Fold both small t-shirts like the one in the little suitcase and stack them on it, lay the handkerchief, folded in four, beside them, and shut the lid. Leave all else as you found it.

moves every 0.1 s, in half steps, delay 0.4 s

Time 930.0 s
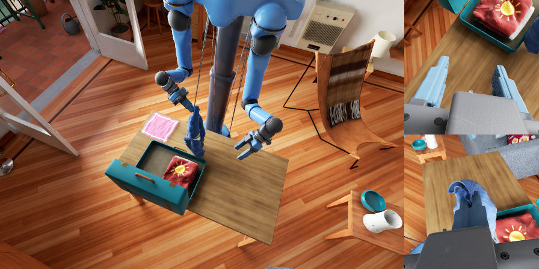C558 R498722425572542445447483417003e481739521 L555741371438574474491526596061e579738454

R513428482497496482500
R511428483498496480500
R511428483500496482500
R511426483497496482500
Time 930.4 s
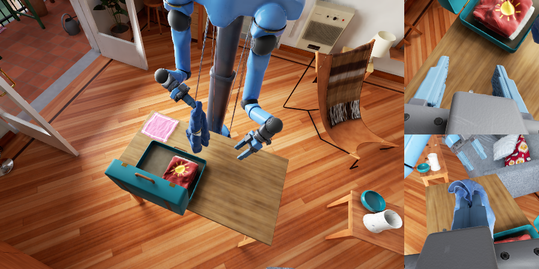C558 R501707421577529443445484418003e478739513 L555741371438574474491526596061e579738454

R510426485497496482500
R512432486499496483500
R506458492499498489500
hold
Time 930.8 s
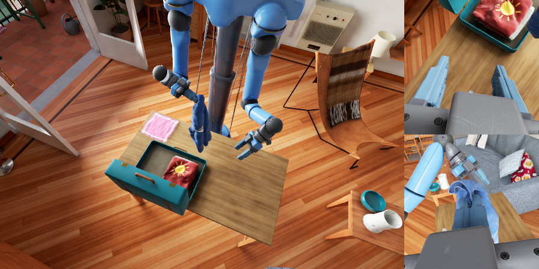C558 R503691417582518445446491417003e474739501 L555741371438574474491526596061e579738454

hold
hold
hold
hold
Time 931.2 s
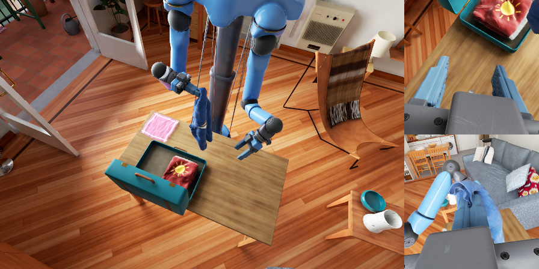C558 R506678414585508447447496415003e471737491 L555741371438574474491526596061e579738454

R501500498
hold
hold
hold
